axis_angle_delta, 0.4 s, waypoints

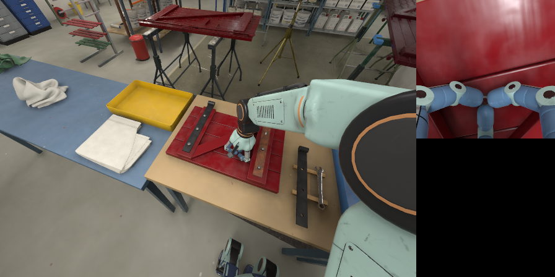R 382 277 23, -1 0 -100, 62 79 -1, 8, tips 0 -12 132, 10 6 132, -11 6 132. Base. Camera 40 244 582, 52 27 -81, 46 -89 0

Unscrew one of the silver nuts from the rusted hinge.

position: 0.0 0.0 0.0; rotation: 0.58 -0.68 0.45 0.1; gripper: 1.5; thumb: 0.0 -0.5 0.0; index: 0.4 0.3 0.0; middle: -0.4 0.3 0.0
base: 0.0 0.0 0.0
